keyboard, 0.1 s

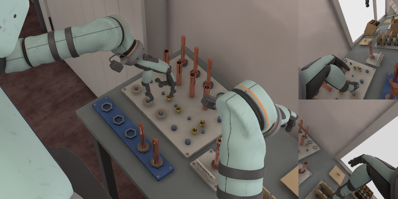R 189 729 488, 0 100 0, 80 0 60, 81, tips 13 -10 103, 18 89 104, 3 90 105. L -8 880 725, 9 92 -38, -98 3 -18, 24, tips 13 -14 105, 13 -65 106, 5 -36 62. Base. Camera 998, -3 78 63, 100 4 0

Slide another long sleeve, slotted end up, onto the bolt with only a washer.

L> d20 r3 w9 i2 q1 j1 x1
